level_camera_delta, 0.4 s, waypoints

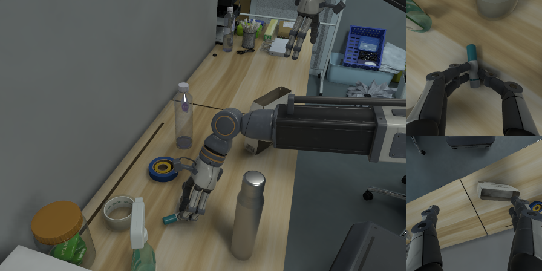R 291 324 867, 0 100 0, -62 0 -78, 126, tips 0 -75 146, 12 74 147, -12 74 147. L -28 608 504, -39 88 -27, -26 18 95, 12, tips 0 15 145, 12 -14 146, -12 -15 146. Camera 628, 2 60 80, 100 -3 0

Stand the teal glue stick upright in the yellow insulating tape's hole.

R500500500500500500500 L540501550500500499488t500494498i500504499m500505499
